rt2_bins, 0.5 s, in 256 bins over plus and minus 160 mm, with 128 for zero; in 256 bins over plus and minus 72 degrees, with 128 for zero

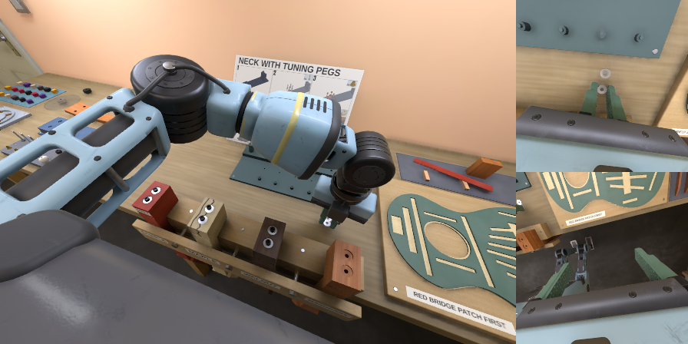R 291 -365 302, 0 0 -100, 0 -100 0, 110. L 451 -60 27, 0 1 -100, -14 -99 -1, 16. Base. Head 20 48. Camera 189 27 447, 63 23 -74, 34 -94 0

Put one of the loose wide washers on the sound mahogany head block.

0 128 128 128 128 128 128 0 115 126 207 128 128 131 254 128 128 128 128 128
